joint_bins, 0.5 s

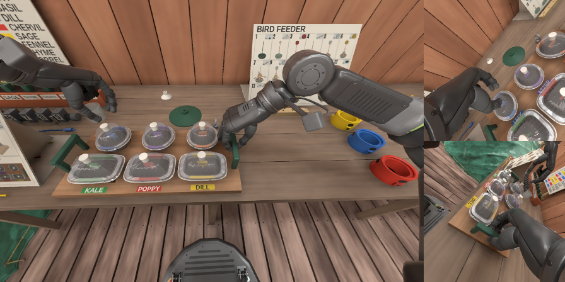R joints 102 47 -74 115 110 -70 -22, 416 -80 80, 1 0 -100, 0 100 0, 10, tips 16 35 125, 24 60 125, 7 60 126, -10 43 56, -22 41 51. L joints 125 68 -84 117 92 -78 31, 472 257 160, 0 0 -100, -94 35 0, 26, tips 15 -27 124, 23 -67 126, 7 -68 125, -10 -40 66, -22 -39 59. Torso joints 162. Base. Camera 177 -3 394, 63 -4 -77, -4 -100 1

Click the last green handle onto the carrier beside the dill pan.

126 129 127 129 127 129 127 0 127 116 134 129 133 130 129 133 131 128 128 128 128 128 128 128 128 128 128 128 128 128 69 128 128 128 128 128 128 128 128 128 128 128 128 128 128 128 128 128 128 128
